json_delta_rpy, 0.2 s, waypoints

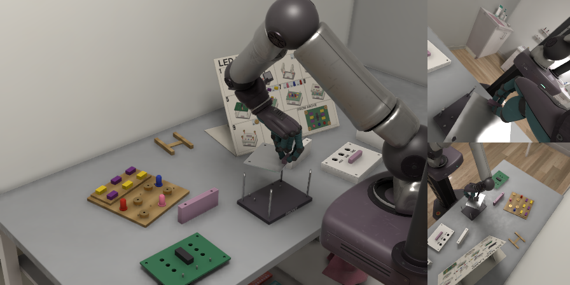R 401 -44 161, -10 -4 -99, -95 -29 11, 7, tips 15 37 124, 24 58 126, 7 59 125, -11 42 56, -22 42 51. Base. Camera -356 961 891, 62 -61 -49, -69 -73 3

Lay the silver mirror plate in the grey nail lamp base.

{"arm": {"position": {"x": -22.4, "y": -0.1, "z": -9.5}, "rotation": {"roll": 0.3, "pitch": -0.3, "yaw": -15.5}, "grip": 0.00, "thumb": {"thumb_x": 2.2, "thumb_y": 17.6, "thumb_z": -6.2}, "index": {"index_x": -1.5, "index_y": -7.8, "index_z": -2.8}, "middle": {"middle_x": -0.6, "middle_y": -7.5, "middle_z": -3.3}, "ring": {"ring_x": -0.2, "ring_y": 0.2, "ring_z": -0.2}, "little": {"little_x": 0.4, "little_y": 0.0, "little_z": -0.1}}, "base": {"forward": 0.0, "left": -0.1, "turn_left": 0.0}}
